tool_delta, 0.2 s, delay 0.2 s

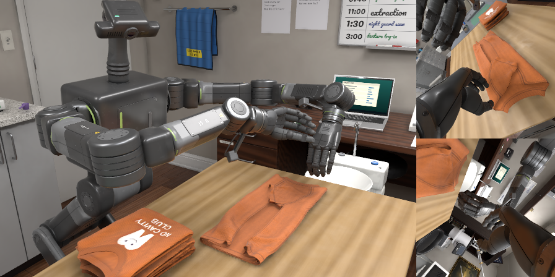R 253 331 912, 94 23 -25, 22 15 96, 34, tips 15 22 124, 21 71 126, 4 71 126, -13 72 122, -27 74 109. L 311 464 1010, 0 100 0, 57 0 82, 33, tips 14 -23 125, 21 -71 125, 4 -71 125, -13 -72 121, -27 -74 109. Base. Camera 543, -1 34 94, 100 2 0

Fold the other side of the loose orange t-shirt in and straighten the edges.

R576497479511572532499t500500500i500500500l500500500 L500500501500500500501t500500500i500500500m500500500r500500500l500500500 B500500500
